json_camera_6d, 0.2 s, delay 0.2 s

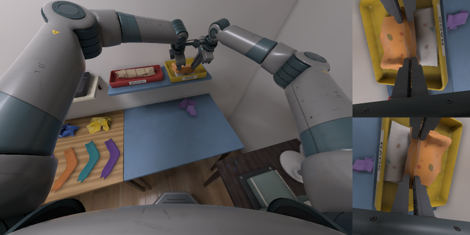R 110 -328 753, -29 19 94, -22 -97 13, 9. L 17 -310 735, 4 12 99, 21 97 -13, 3. Base. Head 0 52. Camera 804, 0 -62 -79
{"right": {"position": [0.110, -0.328, 0.753], "rotation": [-0.931, 0.170, -0.322, -0.221, -0.967, 0.128], "gripper": 0.009}, "left": {"position": [0.017, -0.310, 0.735], "rotation": [0.977, -0.212, -0.018, 0.208, 0.970, -0.128], "gripper": 0.003}, "base": [0.000, 0.000, 0.000], "head": [-0.001, 0.902]}

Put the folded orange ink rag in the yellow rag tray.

{"right": {"position": [0.111, -0.318, 0.758], "rotation": [-0.932, 0.169, -0.320, -0.225, -0.963, 0.147], "gripper": 0.005}, "left": {"position": [0.018, -0.301, 0.740], "rotation": [0.976, -0.217, -0.020, 0.212, 0.966, -0.147], "gripper": 0.000}, "base": [0.000, 0.000, 0.000], "head": [-0.001, 0.901]}
